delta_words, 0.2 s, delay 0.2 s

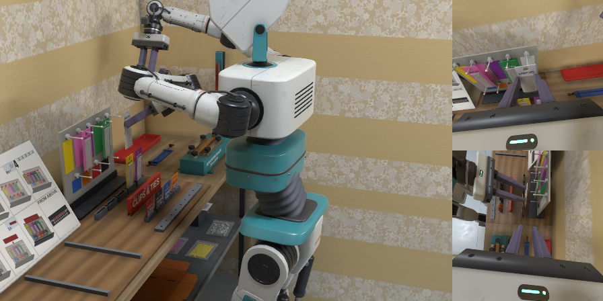R -295 458 2001, -16 91 -37, -92 0 39, 26. L -321 568 1843, -80 55 24, 29 1 96, 41. Base. Camera 1623, 0 34 94, 100 -1 0

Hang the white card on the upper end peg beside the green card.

R right 0 L left 14 down 15 away 10 tipaway 0 close 2 B500500500
